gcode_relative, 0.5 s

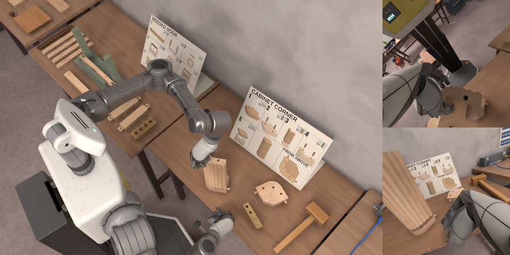R 389 -175 101, 23 73 -64, 95 -31 0, 0, tips 22 48 87, 19 49 134, 7 47 80, -11 44 72. L 439 -28 286, 21 -1 -98, 98 0 21, 47, tips 14 -20 134, 26 -84 136, 7 -84 135, -11 -45 66. Camera 145 -606 1572, 21 48 -85, 83 -55 -10

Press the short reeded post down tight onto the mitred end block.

T1 G91 G1 X25.6 Y18.1 Z55.6 A-10.5 B-6.4 C17.1 S0.0
T2 G91 G1 X9.1 Y11.4 Z69.2 A-3.7 B5.0 C18.1 S45.3
T2 M100 (index) -0.3 1.2 -0.3
T2 M100 (middle) 0.2 1.3 -0.2
T2 M100 (ring) 0.0 1.5 2.8
